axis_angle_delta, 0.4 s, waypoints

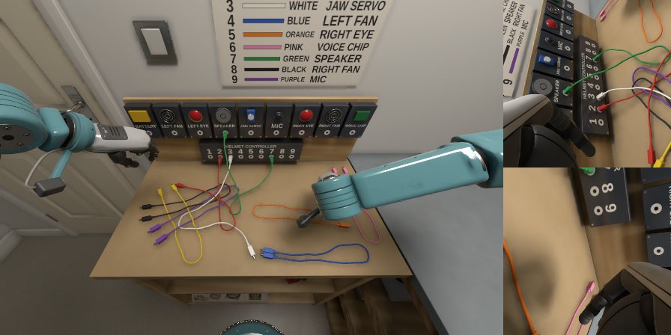R 463 -247 68, 2 -58 -81, 100 2 0, 12, tips 15 28 124, 15 66 125, 6 44 74. L 490 267 196, 35 24 -91, -57 82 0, 11, tips 16 -29 124, 15 -66 126, 6 -43 74. Base. Head 0 46. Camera 177 0 494, 70 0 -72, 0 -100 0

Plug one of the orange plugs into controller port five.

right position: -1.0 -2.2 -0.9; rotation: -0.09 0.09 -0.99 5.5; gripper: 1.2; thumb: 0.0 0.0 0.0; index: -0.1 0.0 0.0; middle: 0.0 0.0 0.0
left position: 0.0 0.0 -0.1; rotation: 0.47 0.85 0.23 0.1; gripper: 1.0; thumb: 0.0 0.1 0.0; index: 0.0 0.0 0.0; middle: 0.0 0.0 0.0
head: 0.1 0.0
